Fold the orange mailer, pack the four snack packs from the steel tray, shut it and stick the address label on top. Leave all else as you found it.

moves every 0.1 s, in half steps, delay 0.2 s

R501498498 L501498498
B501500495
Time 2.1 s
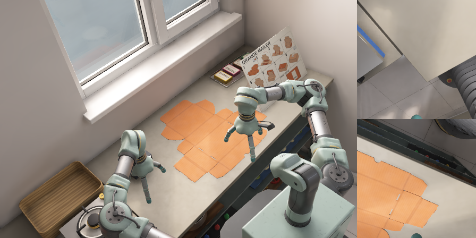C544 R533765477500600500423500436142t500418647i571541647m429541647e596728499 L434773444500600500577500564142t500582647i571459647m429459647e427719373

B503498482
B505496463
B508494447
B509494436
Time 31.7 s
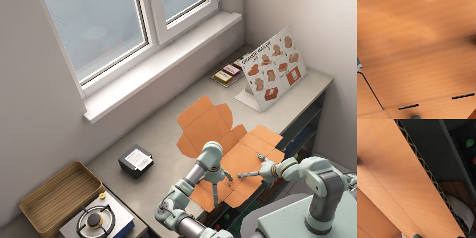C544 R545828485453573549462534414142t500419647i571541646m429543646e637810446 L498820464499600500414499550142t500582646i572459646m429458647e456780412

Rt500501501m504499501
Lm508504503
R500506500t500502501
Rm503499502 Li498501501
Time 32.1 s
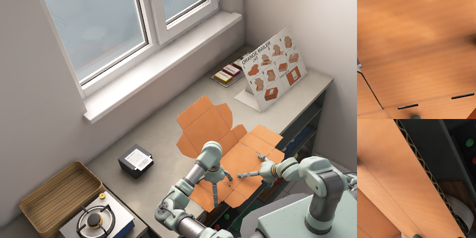C544 R545828485453573549462534414142t500418647i571541646m429542646e637810446 L498820465500600500414500550142t500582647i572459646m430458647e456780412

Lm507505502
hold
Rm504498501
Lt500499500i497501501
R500498500500500500500 L498504500500500500500m506505503
Rm504498502 L498520500t500499501
R500496500t500503502i496497502m506496503 L498534500498500502500i497501502m506505504
R500494498t500515504i480488506m521488506 L498542500
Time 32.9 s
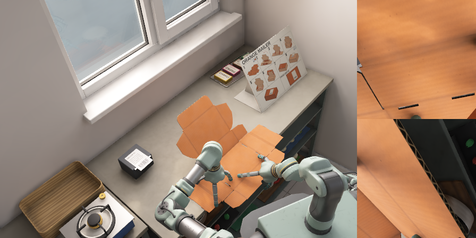C544 R545828485453573550462534414142t500418647i571541646m429541646e637810446 L498820465500600500414500551142t500582646i571459646m430458646e456780412

R500492502t500529505i462478505m538478505 L497546497
R503492507500498500500t500541502i448470497m554470497 Lm505506503
R506498511498496498500t500535499i458475492m548474493 L497546497t500499500i494503503
R508504510t500529494i474485488m539482487 Lm505507503
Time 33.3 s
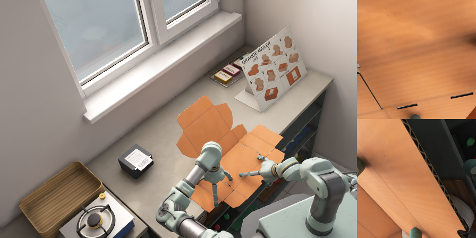C544 R545826484453573550462534414114t500431651i552530652m442531651e637809446 L498820465500600502414499550142t500582647i573458646m430458647e457781411

R506508509497498495500t500517494i493495494m523491490 Lm504507503
R504508509t500498498i514507503m500505499 Li493504503
R502506509498500498500t500492499i524513505m486512502
R505502507t500479499i534519502m472521502 Lm504508502
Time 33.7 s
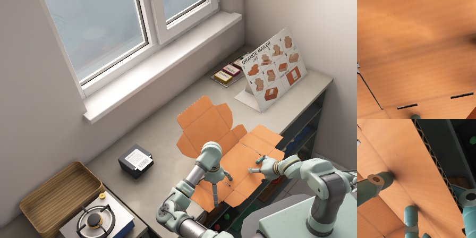C544 R546823485451572550463535414035t500462648i512508642m477505645e639808448 L498821465500600501414499551142t500582646i573457646m430458647e457781411

R501498506t500504499i508505500m493511502 Li492505504
R501492506t500501499i506503499m495510499 Lt500498501m503508502
R498486508500500500500t500497499i506503499m496507499 Li491505504
R494478509t500483500i515509500m486510500 Lm503509502
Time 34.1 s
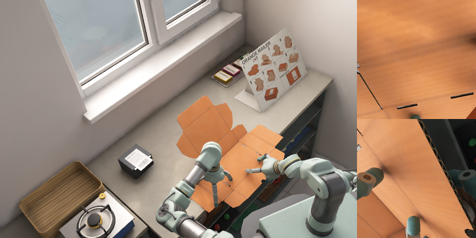C544 R547824486452572549463535414080t500450647i540523647m458521647e639807448 L498821465500600502414499551142t500583646i573458645m430458647e457781411

R492470511 Lt500497501i490506504
R492464509m492504500 Lm502509503
R494462509 L496546497495498503500
R492462509496500497500 Li490507505m502510503
